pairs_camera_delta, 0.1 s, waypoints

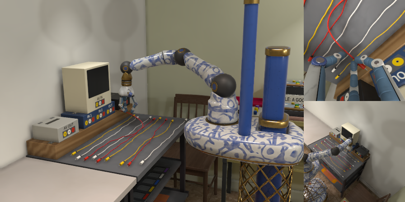R -150 54 1873, -3 97 26, -98 -8 19, 16, tips 0 -34 147, 9 4 144, -5 1 144. Base. Camera 608, -2 -97 -25

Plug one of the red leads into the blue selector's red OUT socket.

position x=-7 y=+4 z=+3 rotation rx=+0.3 ry=+0.0 rz=+0.3 grip=-15 thumb thumb_x=+0 thumb_y=-1 thumb_z=+1 index index_x=-6 index_y=+0 index_z=-3 middle middle_x=+6 middle_y=+0 middle_z=-3 | base forward=+0 left=+0 turn_left=+0.0
